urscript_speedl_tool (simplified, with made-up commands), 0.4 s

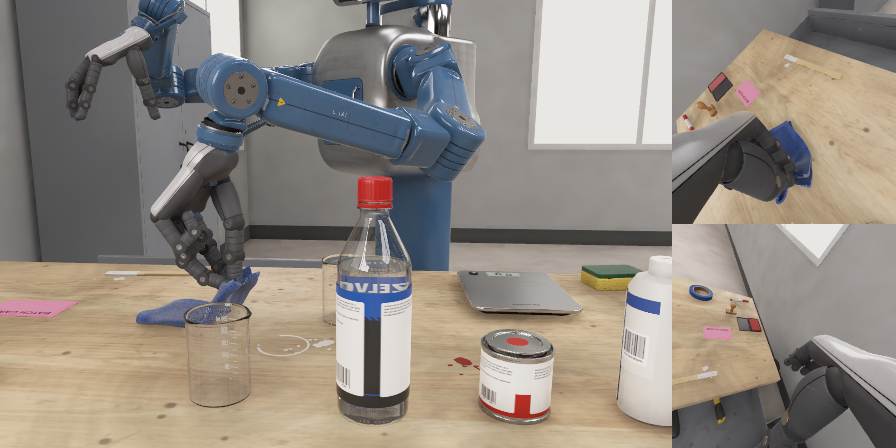R -489 -26 1257, 0 100 0, -77 0 -64, 136, tips 21 -15 175, 30 148 177, 6 149 178, -18 150 173, -40 147 146. L -166 222 798, 33 94 -10, 90 -35 -28, 0, tips 18 -53 177, 30 -71 178, 7 -72 178, -15 -61 79, -31 -59 72. Camera 1199, 0 18 98, 100 0 0

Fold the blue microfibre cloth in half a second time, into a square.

right: speedl(in_tool([0.000, 0.002, 0.001, 0.00, 0.00, 0.00]), a=5)
right: rq_move(0)
right: set_thumb([0.000, 0.000, 0.000])
right: set_index([0.000, 0.000, 0.000])
right: set_middle([0.000, 0.000, 0.000])
right: set_ring([0.000, 0.000, 0.000])
right: set_little([0.000, 0.000, 0.000])
left: speedl(in_tool([-0.003, -0.096, -0.040, -0.38, -0.01, -0.03]), a=5)
left: rq_move(255)
left: set_thumb([0.000, 0.000, 0.000])
left: set_index([0.000, 0.000, 0.000])
left: set_middle([0.000, 0.000, 0.000])
left: set_ring([0.000, 0.000, 0.000])
left: set_little([0.000, 0.000, 0.000])
